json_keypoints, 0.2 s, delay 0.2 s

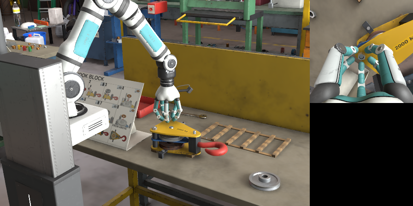R 485 -154 117, 0 0 -100, -99 15 0, 37, tips 0 -27 146, 25 -8 147, 15 21 147, -15 21 147, -26 -9 147. Base. Camera -907 -1144 833, 74 57 -35, 59 -80 -4
{"arm": {"points": [485.4, -154.2, 237.2, 512.9, -158.4, 117.1, 456.9, -150.1, 117.3], "thumb": [0.0, -26.6, 146.3], "index": [25.2, -7.9, 146.6], "middle": [15.3, 21.1, 146.6], "ring": [-15.4, 21.2, 146.6], "little": [-26.0, -8.6, 146.8]}, "base": [0.0, 0.0, 0.000]}

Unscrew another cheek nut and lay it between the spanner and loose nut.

{"arm": {"points": [486.1, -154.6, 235.3, 506.5, -153.8, 115.2, 464.3, -155.8, 115.4], "thumb": [0.0, -17.8, 146.3], "index": [18.8, -6.3, 146.7], "middle": [11.5, 15.7, 146.7], "ring": [-11.9, 16.7, 146.6], "little": [-17.9, -5.6, 146.8]}, "base": [0.0, -0.1, 0.000]}
